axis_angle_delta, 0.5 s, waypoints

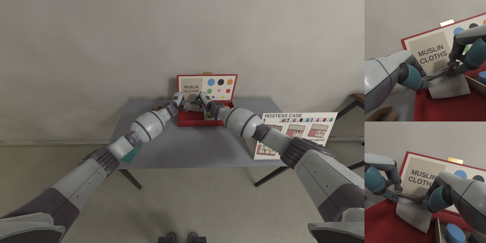R 903 -115 112, 52 40 -76, 82 0 57, 0, tips 21 46 155, 24 68 156, 9 55 79. L 901 -7 109, 53 -31 -79, -83 -2 -56, 0, tips 21 -46 155, 26 -66 156, 9 -56 79. Base. Head 0 48. Camera 126 0 733, 67 0 -74, 0 -100 0

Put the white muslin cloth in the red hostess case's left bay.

right position: -2.0 -0.1 -2.0; rotation: -0.04 1.00 0.04 0.2; thumb: 0.1 1.7 -0.6; index: 0.3 -1.7 -0.6; middle: 0.0 0.0 0.0
left position: -2.0 0.0 -2.0; rotation: -0.07 1.00 -0.02 0.5; thumb: 0.2 -1.4 -0.4; index: 0.1 1.1 -0.3; middle: 0.0 0.0 0.1
base: 0.0 0.0 0.0
head: 0.1 0.0
